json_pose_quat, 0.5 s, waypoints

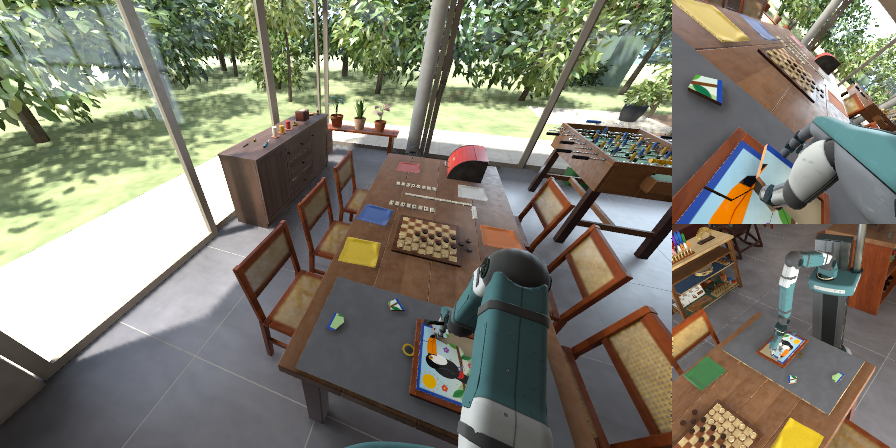R 574 -159 829, -2 1 -100, 95 -32 -2, 32, tips 16 14 124, 16 76 126, 6 45 63. Base. Camera 26 182 1715, 79 9 -61, 11 -99 0
{"arm": {"position": [0.574, -0.159, 0.829], "rotation": [0.010, -0.814, -0.581, 0.006], "gripper": 0.032, "thumb": [0.016, 0.014, 0.124], "index": [0.016, 0.076, 0.126], "middle": [0.006, 0.045, 0.063]}, "base": [0.000, 0.000, 0.000]}

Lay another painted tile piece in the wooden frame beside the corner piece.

{"arm": {"position": [0.569, -0.173, 0.822], "rotation": [0.012, -0.821, -0.570, 0.009], "gripper": 0.017, "thumb": [0.017, 0.025, 0.123], "index": [0.016, 0.066, 0.124]}}
